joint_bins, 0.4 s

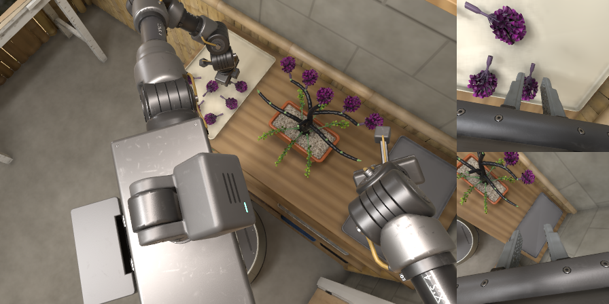R joints 133 10 -102 120 -60 1 114, 479 7 1293, 47 28 -84, 88 -6 48, 36. L joints -11 78 -34 106 -41 -33 55, 278 567 819, 14 16 -98, 65 73 21, 27. Torso joints 859. Base. Camera 136 -67 1983, 4 28 -96, 96 -27 -4

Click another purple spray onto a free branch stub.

128 128 128 129 128 128 128 83 132 111 125 106 136 129 105 62 128 128 128 128
